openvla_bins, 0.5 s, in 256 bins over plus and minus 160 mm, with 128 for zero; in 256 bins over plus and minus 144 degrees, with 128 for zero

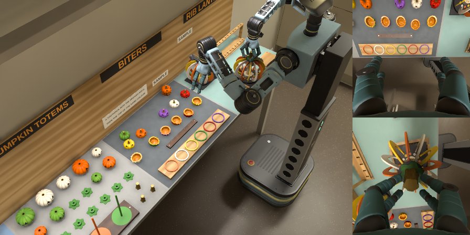R 432 -361 2080, 2 66 75, 67 55 -50, 35, tips 18 -26 131, 19 26 131, -19 26 131, -19 -26 131. L 137 -172 1714, 2 66 75, 64 -58 49, 112, tips 19 66 131, 19 -66 131, -19 -66 131, -19 66 131. Base. Camera 1514, -2 -66 -75

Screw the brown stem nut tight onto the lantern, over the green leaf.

133 129 127 127 117 115 81 128 128 128 128 128 128 128 128 128 128 128 128 128 128 128 128 128 128 255 128 128 128 128 128 128 128 128 128 128 128 128 128 128 128
